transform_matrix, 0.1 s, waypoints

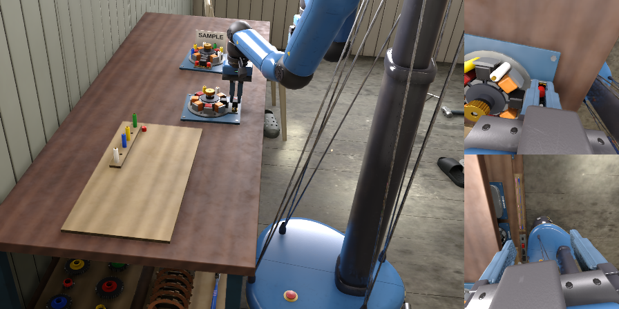R 178 -494 108, 0 0 -100, -94 -33 0, 94. L 366 -159 36, 0 0 -100, -99 -16 0, 13. Base. Camera 110 1288 783, 15 -82 -55, -98 -21 5
right matrix: 0.328 -0.945 0.000 0.178 -0.945 -0.328 0.003 -0.494 -0.003 -0.001 -1.000 0.108; gripper: 0.094
left matrix: 0.163 -0.987 0.004 0.366 -0.987 -0.163 0.000 -0.159 0.000 -0.004 -1.000 0.036; gripper: 0.013
base: 0.000 0.000 0.000

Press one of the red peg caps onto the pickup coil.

right matrix: 0.336 -0.942 -0.001 0.178 -0.942 -0.336 0.003 -0.493 -0.004 0.000 -1.000 0.108
left matrix: 0.158 -0.987 0.003 0.368 -0.987 -0.158 0.001 -0.159 -0.001 -0.004 -1.000 0.034; gripper: 0.023
base: 0.000 0.000 -0.001
